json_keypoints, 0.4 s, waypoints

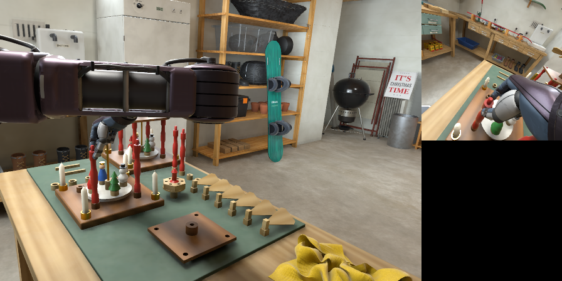R 383 -79 175, -29 18 -94, 51 86 1, 6, tips 14 26 105, 13 51 106, 6 37 54, -8 35 48, -18 35 43. Base. Camera -209 -584 422, 91 32 -26, 34 -94 6
{"arm": {"points": [418.3, -100.5, 287.8, 376.8, -90.3, 174.9, 390.0, -67.8, 175.1], "thumb": [13.6, 25.6, 105.2], "index": [13.4, 51.4, 106.1], "middle": [5.5, 37.2, 53.7], "ring": [-8.1, 35.3, 47.9], "little": [-18.2, 34.8, 43.3]}, "base": [0.0, 0.0, 0.000]}

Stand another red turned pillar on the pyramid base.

{"arm": {"points": [418.3, -100.5, 287.9, 373.6, -95.7, 175.0, 393.1, -62.5, 175.3], "thumb": [13.3, 17.8, 104.3], "index": [13.3, 60.9, 105.3], "middle": [5.5, 36.7, 56.7], "ring": [-8.1, 35.3, 48.9], "little": [-18.2, 34.3, 45.3]}, "base": [0.0, 0.2, 0.000]}
